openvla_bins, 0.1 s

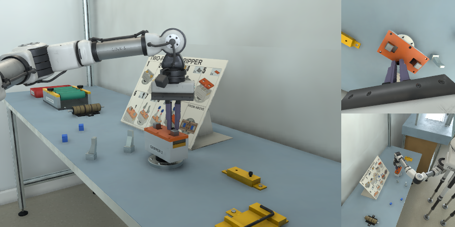R 7 32 878, 0 97 24, -99 -3 12, 9. Base. Camera 1141, 0 -97 -24

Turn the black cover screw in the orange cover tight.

128 128 128 128 170 138 1 128 128 128
